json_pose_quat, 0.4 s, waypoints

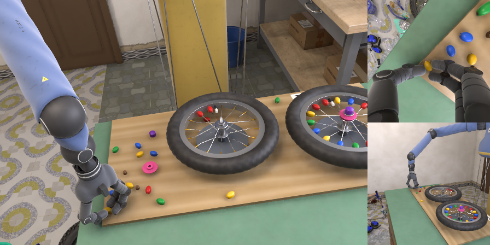R 802 -491 20, 0 1 -100, -54 84 0, 7, tips 0 -18 159, 15 14 161, -15 10 160. Camera 1359 -313 789, -74 9 -67, 22 97 -11
{"arm": {"position": [0.802, -0.491, 0.020], "rotation": [0.001, -0.282, 0.959, 0.003], "gripper": 0.007, "thumb": [0.000, -0.018, 0.159], "index": [0.015, 0.014, 0.161], "middle": [-0.015, 0.010, 0.160]}}

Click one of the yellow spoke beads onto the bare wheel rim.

{"arm": {"position": [0.802, -0.490, 0.020], "gripper": 0.000, "thumb": [0.000, -0.011, 0.156], "index": [0.015, 0.008, 0.158], "middle": [-0.015, 0.007, 0.159]}}
